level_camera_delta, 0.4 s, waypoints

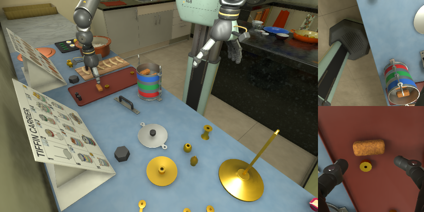R -355 512 811, -1 100 1, -53 -1 85, 64, tips 0 -42 145, 23 102 129, 0 40 146, -23 102 129. L 216 275 559, 0 100 1, -94 0 -34, 126, tips 0 85 139, 23 -84 140, 0 -84 140, -23 -84 140. Base. Camera 1456, 1 67 75, 100 -2 0

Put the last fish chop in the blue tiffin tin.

R499510499500500501501t500499500i500500501m500500500r500500500 L500500500500500500500t500500499i500499500m500500500r500500500 B500500500
